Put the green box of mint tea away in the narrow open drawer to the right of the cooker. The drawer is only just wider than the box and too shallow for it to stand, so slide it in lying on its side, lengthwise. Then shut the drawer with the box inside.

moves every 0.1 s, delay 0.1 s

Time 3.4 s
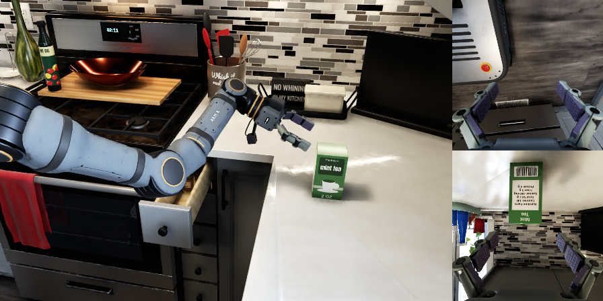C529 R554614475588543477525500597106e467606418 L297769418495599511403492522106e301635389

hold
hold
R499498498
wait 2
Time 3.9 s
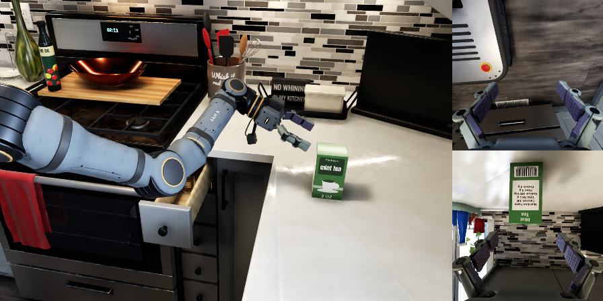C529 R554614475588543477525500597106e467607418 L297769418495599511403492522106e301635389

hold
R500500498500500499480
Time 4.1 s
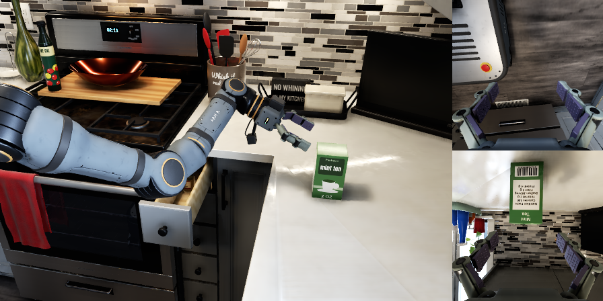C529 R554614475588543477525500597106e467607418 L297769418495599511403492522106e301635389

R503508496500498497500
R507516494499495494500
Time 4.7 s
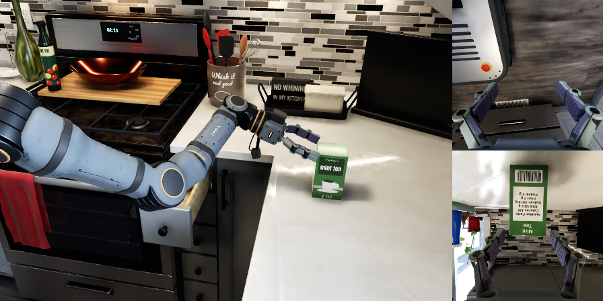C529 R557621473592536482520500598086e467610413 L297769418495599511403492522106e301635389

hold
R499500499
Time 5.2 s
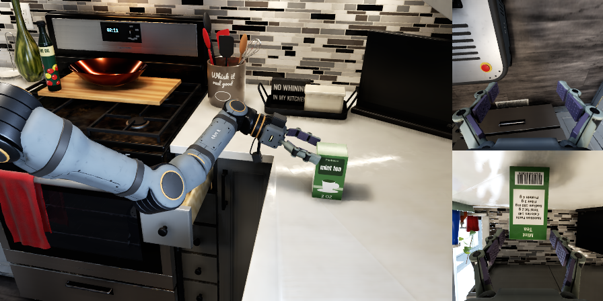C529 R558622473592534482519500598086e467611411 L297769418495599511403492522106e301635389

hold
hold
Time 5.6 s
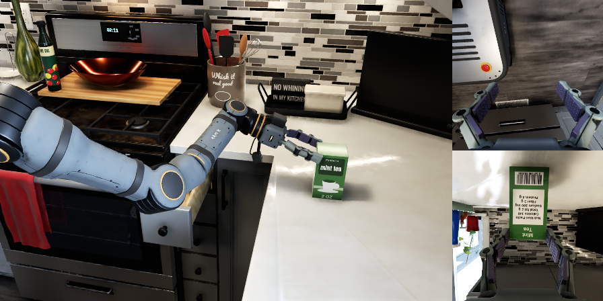C529 R558622473592534482519500598069e467611411 L297769418495599511403492522106e301635389

hold
hold
R497487500500499500500
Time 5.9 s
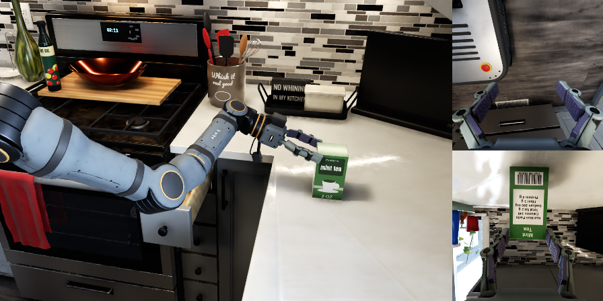C529 R558622473592534482519500598069e467611411 L297769418495599511403492522106e301635389

R493476501500497501500
R481472503498491504500
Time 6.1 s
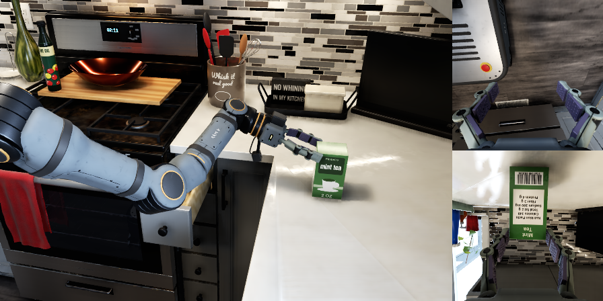C529 R557620473592534483518501598069e467611411 L297769418495599511403492522106e301635389

R470478505496486506500
R460486508494482508500
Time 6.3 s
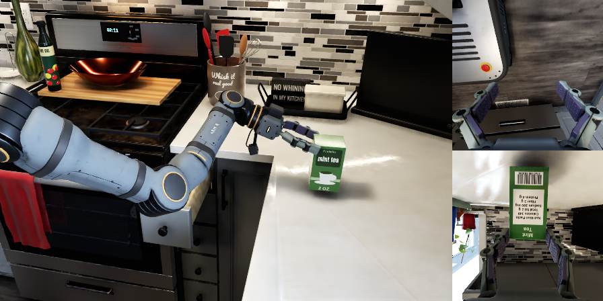C529 R554615474592537488512502599069e469610409 L297769418495599511403492522106e301635389

R457490509494481509500
R456494510493480509500
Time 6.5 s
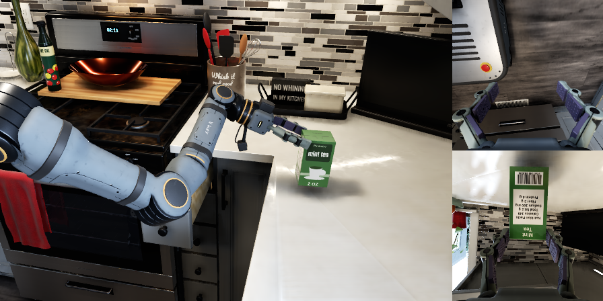C529 R547613475591541497501506600069e470611404 L297769418495599511403492522106e301635389

R456496510493480509500
R456498510493480510500
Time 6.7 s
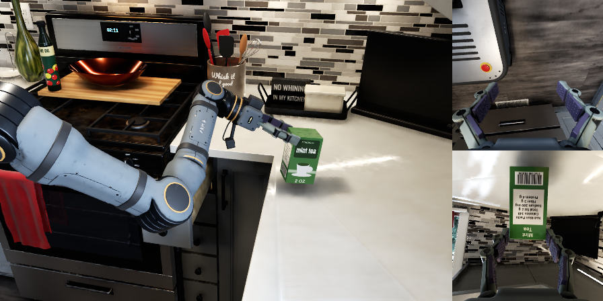C529 R539612477589546506488510599069e471611399 L297769418495599511403492522106e301635389

R456500509494480510500
R455502509494480510500
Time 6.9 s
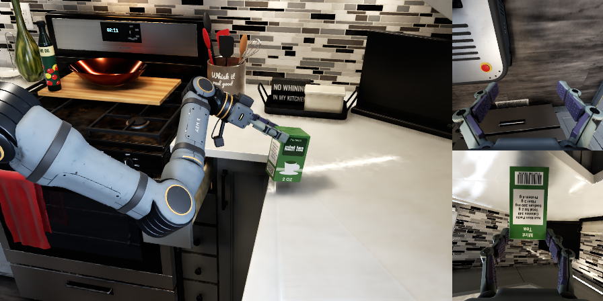C529 R531612479584552515475513596069e473611396 L297769418495599511403492522106e301635389

R455503509494480510500
R455504509494480510500
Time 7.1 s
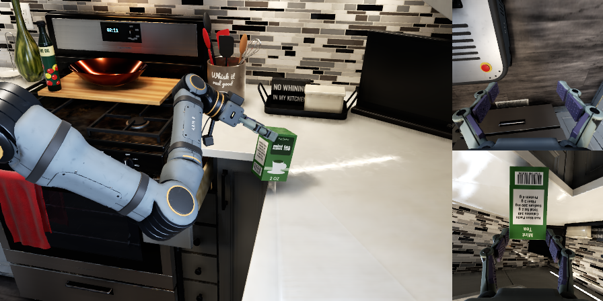C529 R523612481579557523463514592069e474609392 L297769418495599511403492522106e301635389

R455505509494480510500
R455507509493480510500
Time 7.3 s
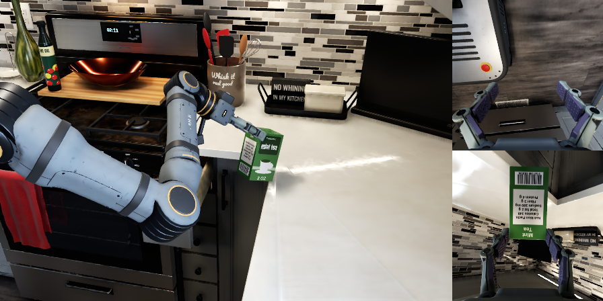C529 R515613482572562530451515586069e475608390 L297769418495599511403492522106e301635389

R455508510493480510500
R455510510494480510500
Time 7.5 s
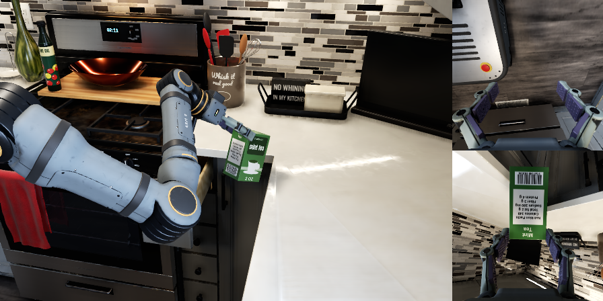C529 R507615484565568535440516579069e476608389 L297769418495599511403492522106e301635389

R455511509494480510500
R455512509494480510500
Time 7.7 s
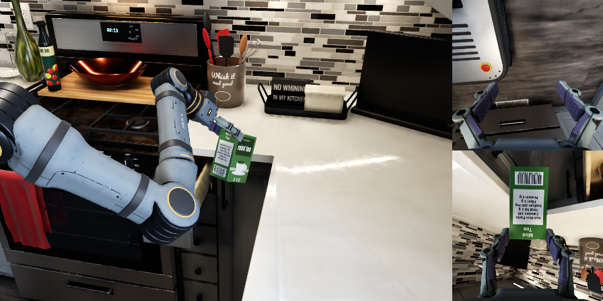C529 R500617486556573540430515570069e475609389 L297769418495599511403492522106e301635389

R454513509494480510500
R454514509494480510500
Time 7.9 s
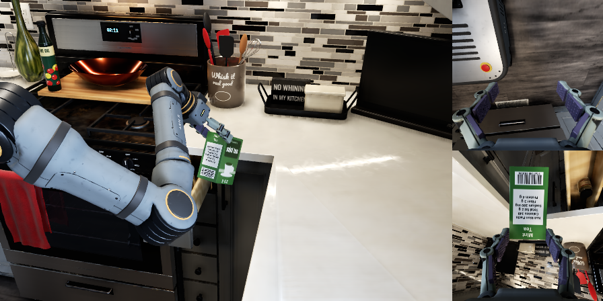C529 R492619487546577543421513561069e474610390 L297769418495599511403492522106e301635389

R454515509494480510500
R456516508494480509500
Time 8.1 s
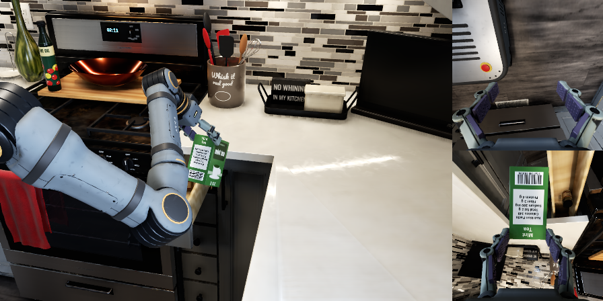C529 R484622489536581545414511550069e472613392 L297769418495599511403492522106e301635389

R458516508494481509500
R463515506495483508500
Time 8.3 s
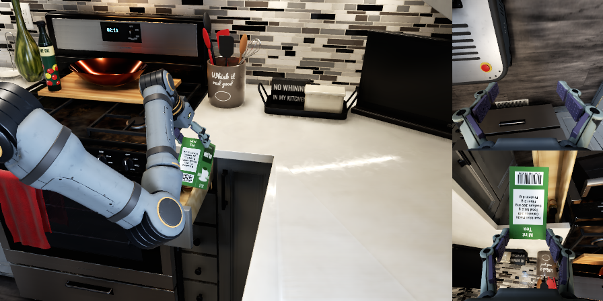C529 R476625491526585546408508539069e468616394 L297769418495599511403492522106e301635389

R469512505496486507500
R477509503497490505500
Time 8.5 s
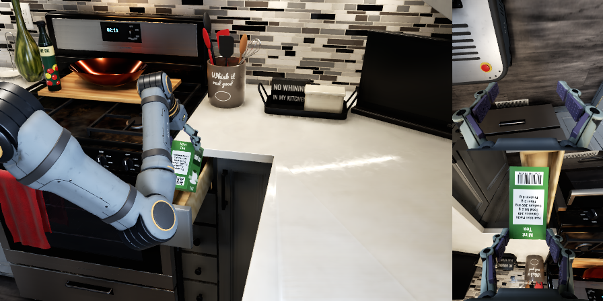C529 R469628492517587545404504529069e464619396 L297769418495599511403492522106e301635389

R484506502498493504500
R490503501
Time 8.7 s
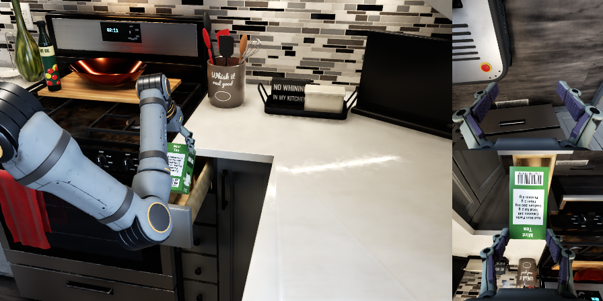C529 R465629493512589545403502523069e461621398 L297769418495599511403492522106e301635389

R495501500
R498500499500499501500
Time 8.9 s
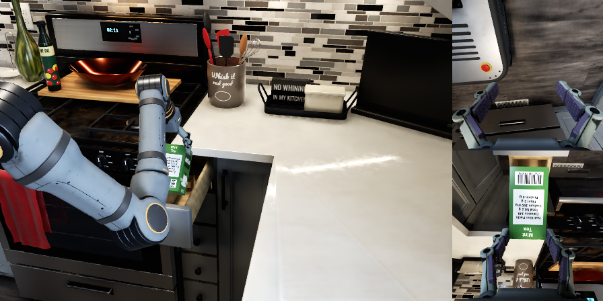C529 R464630493510589544402501521069e460622399 L297769418495599511403492522106e301635389

R499500499
hold
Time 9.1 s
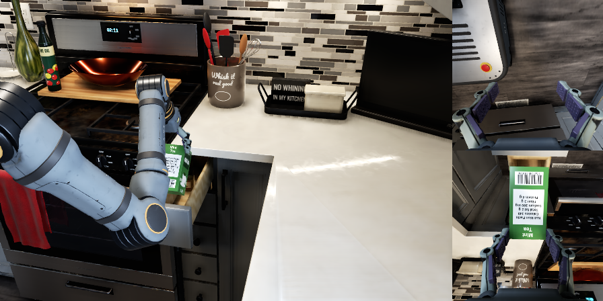C529 R463630493509589544402500520069e460622399 L297769418495599511403492522106e301635389

hold
hold
R501508503496500500500
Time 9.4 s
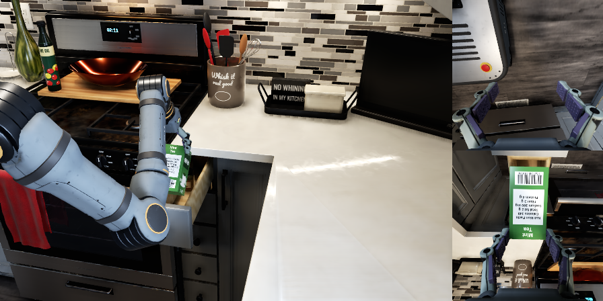C529 R463630493509589544402500520069e460622399 L297769418495599511403492522106e301635389

R502517508492500501500
R502526513489500502500
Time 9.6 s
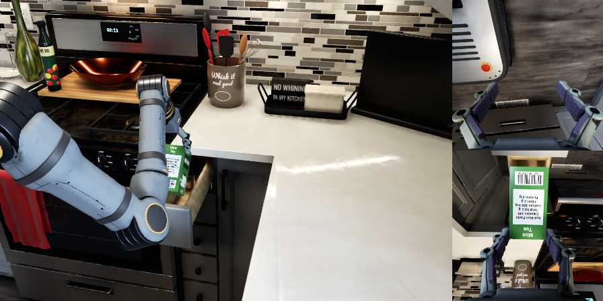C529 R464631493509590543402500520069e459622399 L297769418495599511403492522106e301635389

R502529515487500503500
R502531515486500503500
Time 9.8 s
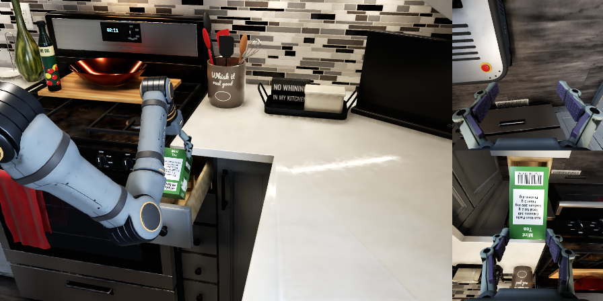C529 R464636496508592537402500520069e454624405 L297769418495599511403492522106e301635389

R503531515486500503500
R503531515486500502500
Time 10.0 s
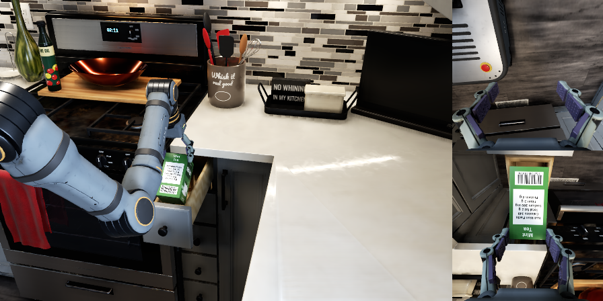C529 R465641499506596529402500520069e450624411 L297769418495599511403492522106e301635389

R503531515486500502500
R502530514487500502500
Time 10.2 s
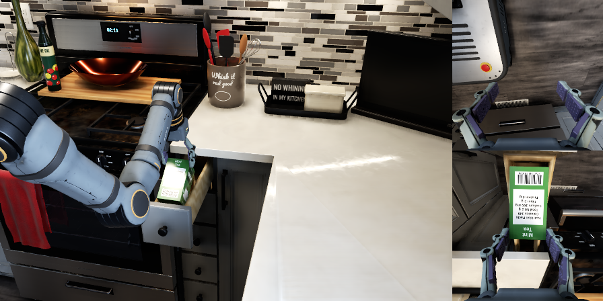C529 R465647502504598520402500520069e447623417 L297769418495599511403492522106e301635389

R502527513489500502500
R502522509492500501500
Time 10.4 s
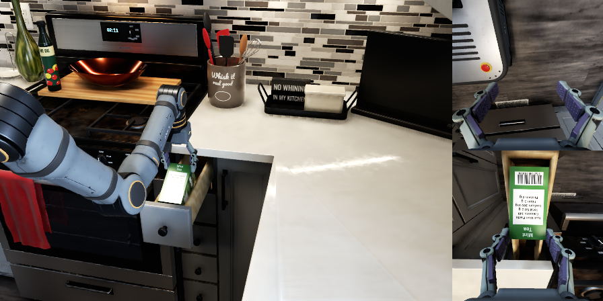C529 R466653504502599511402500520069e444620423 L297769418495599511403492522106e301635389

R501518505495500501500
R501516504
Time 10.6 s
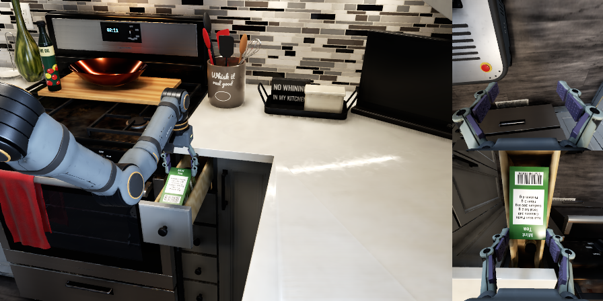C529 R466658507501600505402500520069e443618427 L297769418495599511403492522106e301635389

R501515505
R502513507
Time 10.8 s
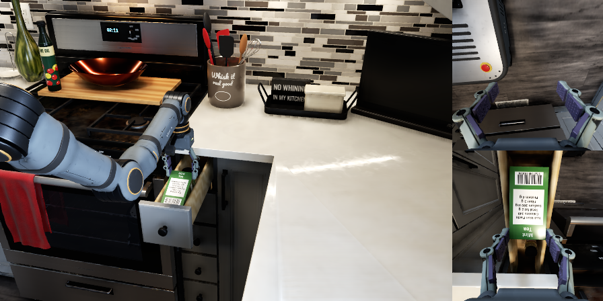C529 R466661507500600503402500520069e442617429 L297769418495599511403492522106e301635389

R502510508
R502507506500500499497
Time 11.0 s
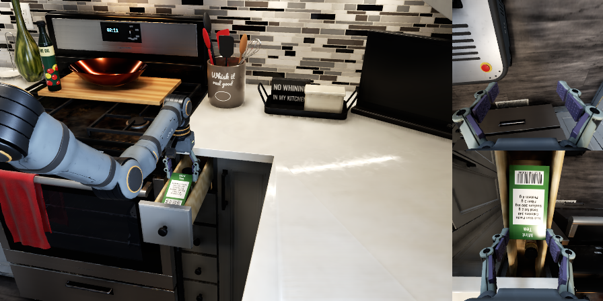C529 R466664509500600503402500520069e442616430 L297769418495599511403492522106e301635389

R501504504501500499513
hold
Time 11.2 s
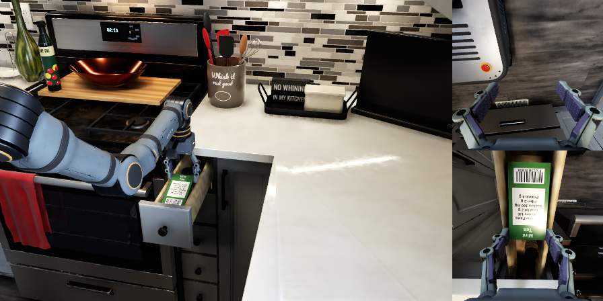C529 R467665510501600503402500520069e441615432 L297769418495599511403492522106e301635389

hold
hold
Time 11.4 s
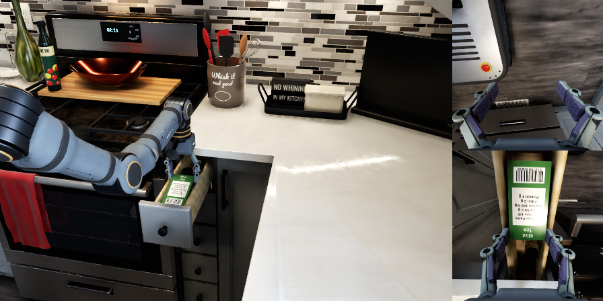C529 R467666511501600503402500520069e441615432 L297769418495599511403492522106e301635389

hold
R500499499500500500500
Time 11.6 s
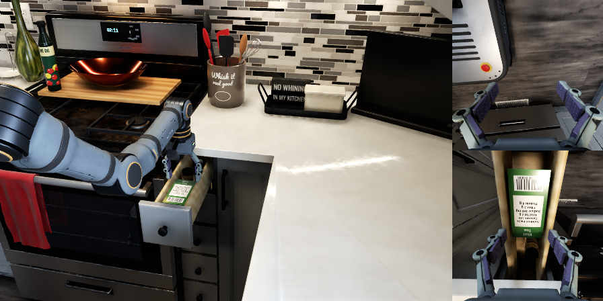C529 R467666511501600503402500520082e441615432 L297769418495599511403492522106e301635389

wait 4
R501499499
hold
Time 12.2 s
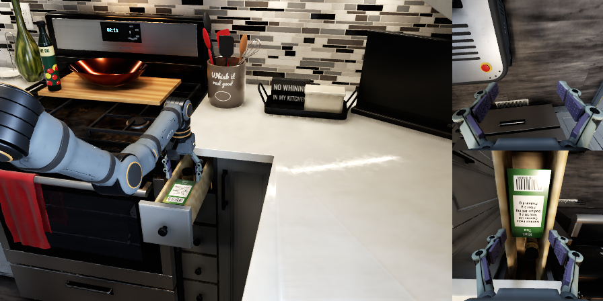C529 R467666511501600503402500520082e441615432 L297769418495599511403492522106e301635389

hold
hold
R498495487502500500500
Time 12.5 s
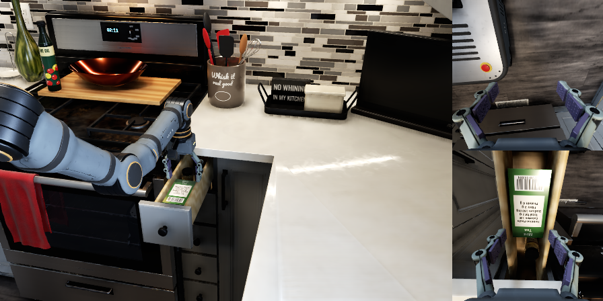C529 R467666511501600503402500520082e441615432 L297769418495599511403492522106e301635389

R495490474504500499500
R492486461505500499500
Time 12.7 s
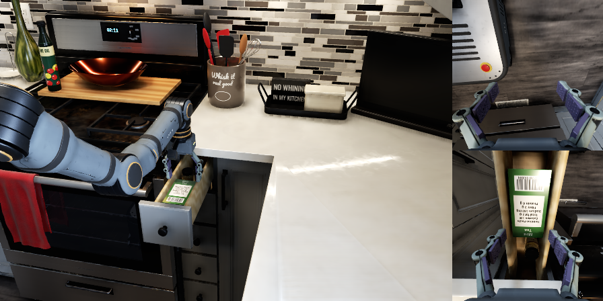C529 R467665510501600504402500520082e442616431 L297769418495599511403492522106e301635389

R491484454506500499500
R491484450507500499500
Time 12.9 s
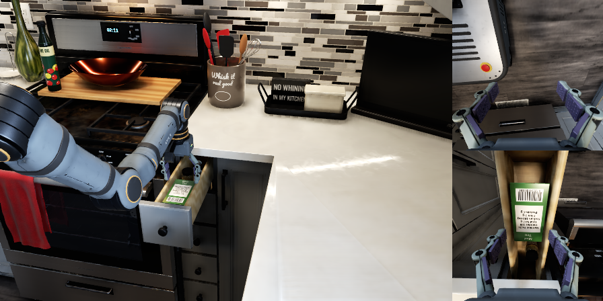C529 R466663504502600507402501520082e442621423 L297769418495599511403492522106e301635389

R490484448507500499500
R489485447507500499500
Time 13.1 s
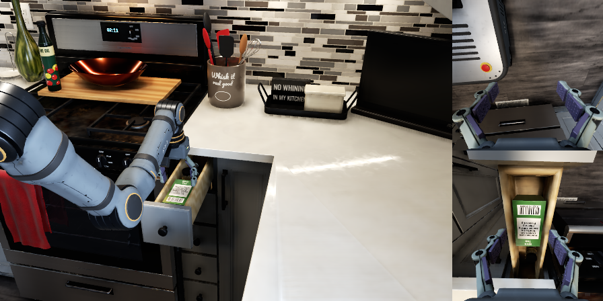C529 R464660495503599512402501520082e444626412 L297769418495599511403492522106e301635389

R489487447507500499500
R489490446508500499500
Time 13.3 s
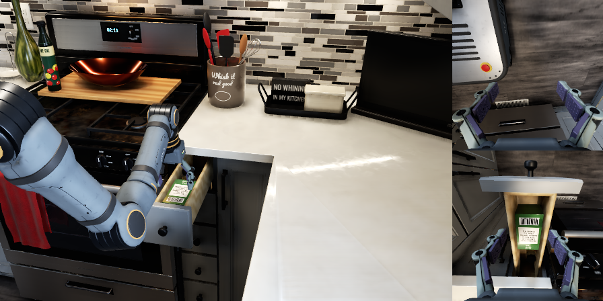C529 R463657486505598517402501520082e448628401 L297769418495599511403492522106e301635389

R490495446509500499500
R489503448509499499500
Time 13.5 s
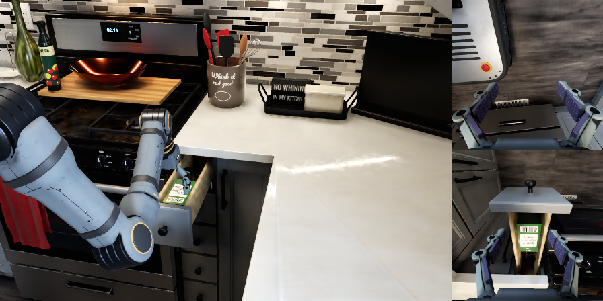C529 R461655477506597522402501521082e455627388 L297769418495599511403492522106e301635389

R489512453509499500500
R489525468506499501500
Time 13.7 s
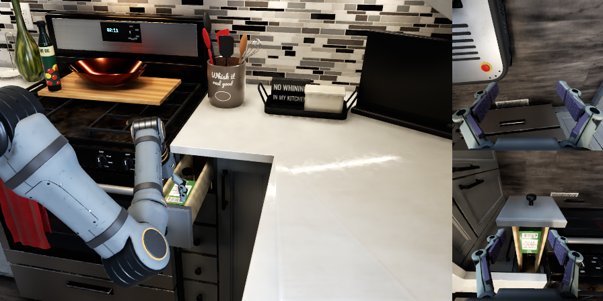C529 R460655468508596528402502521082e466618373 L297769418495599511403492523106e301635389

R492535485504499502500
R497534502506499500500
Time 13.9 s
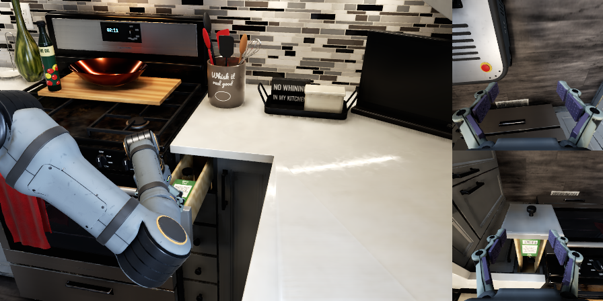C529 R458659461508594533402501521082e474606364 L297769418495599511403492522106e301635389

R502525514509499498500
R506514528510500498500
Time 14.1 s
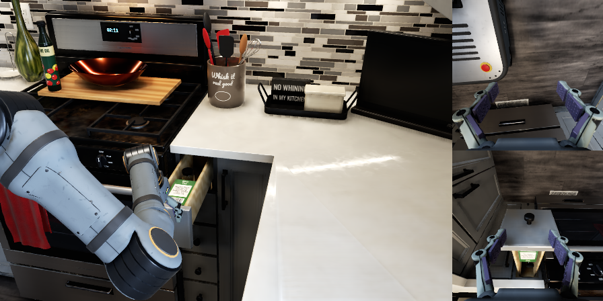C529 R458666461507593536402500521082e469611361 L297769418495599511403492522106e301635389

R509506540509500498500
R511503551508500498500
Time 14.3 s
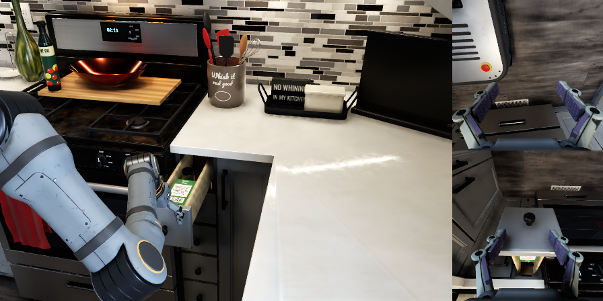C529 R458669464509591541402500520082e463616360 L297769418495599511403492522106e301635389

R511501556507500498500
R511501559507500499500
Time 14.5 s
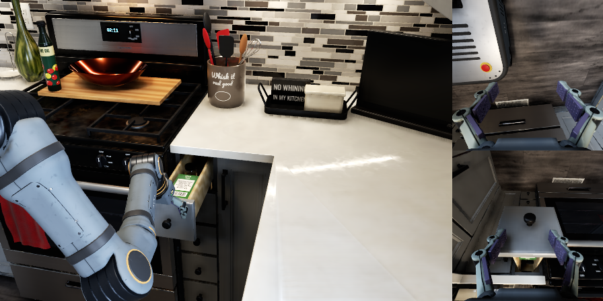C529 R460670473509588546402500520082e456623366 L297769418495599511403492522106e301635389

R512500559507500499500
R512500558507500498500
